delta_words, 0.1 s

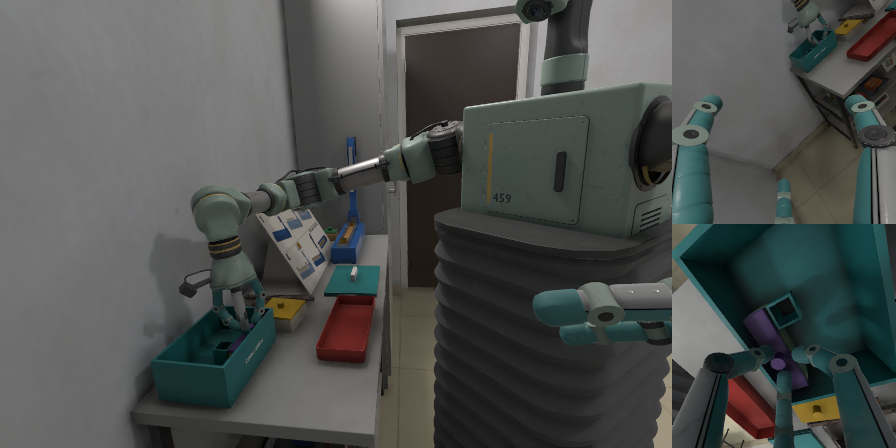R -206 346 612, 11 99 -2, -33 6 94, 26, tips 0 -22 146, 16 10 146, -19 11 146. L 158 162 181, -83 43 37, 45 10 89, 142, tips 0 82 147, 71 -41 147, -71 -41 147. Base. Camera 1279, -1 24 97, 100 6 0

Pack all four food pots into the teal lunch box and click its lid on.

R right 6 up 21 away 11 tipnear 2 tipleft 6 open 1t500499500i502501500m501500501 L right 0 tipaway 0 B500500500
